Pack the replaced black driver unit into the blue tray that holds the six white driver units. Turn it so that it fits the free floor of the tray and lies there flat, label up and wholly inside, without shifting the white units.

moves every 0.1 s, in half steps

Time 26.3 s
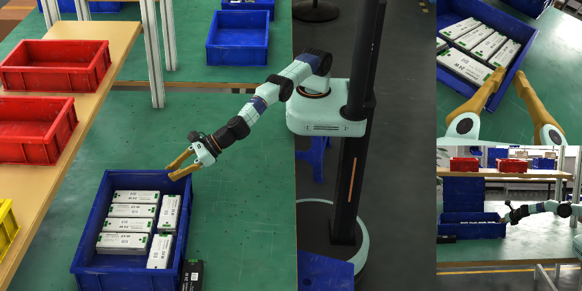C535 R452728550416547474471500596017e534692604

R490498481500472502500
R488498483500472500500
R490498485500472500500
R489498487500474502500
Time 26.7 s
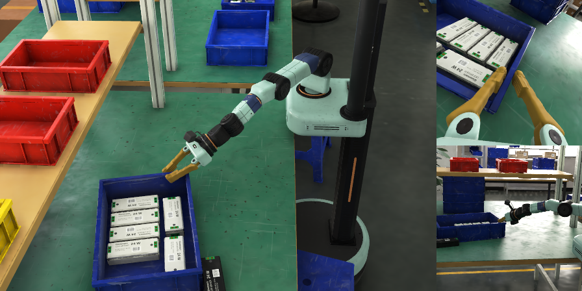C535 R450729548419548465460501592013e531692606

R495498487500474500500
R497498488502474502500
R499500490502476502500
R503500492502478502500
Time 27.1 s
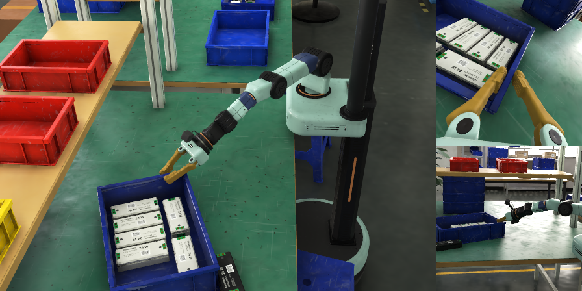C535 R449729546425548453448501585013e529692608

R501498494500480502500
R501498494500482502500
R502498496502486502500
R504498498502490502500
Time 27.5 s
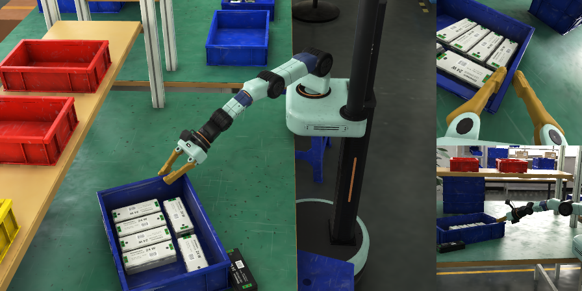C535 R448729545429547448442501581013e528693610

hold
R508498497
hold
hold
